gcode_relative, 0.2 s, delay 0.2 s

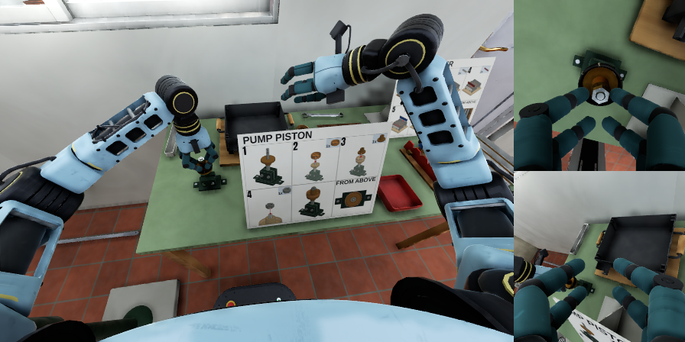R 534 -138 1141, 58 57 -58, 37 -82 -44, 30, tips 19 -23 131, 19 23 131, -19 23 131, -19 -23 131. L 494 124 944, 0 0 -100, 32 -95 0, 22, tips 18 19 131, 19 -19 131, -19 -12 128, -19 11 128. Base. Camera 126 -8 1373, 60 -6 -80, -10 -99 0

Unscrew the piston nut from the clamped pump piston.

T1 G91 G1 X0.0 Y0.0 Z0.0 A0.0 B0.0 C0.0 S30.7
T2 G91 G1 X-0.6 Y4.0 Z0.4 A0.0 B0.1 C-11.4 S23.3
T2 M100 (middle) 0.0 -1.9 0.8
T2 M100 (ring) 0.0 1.1 0.2
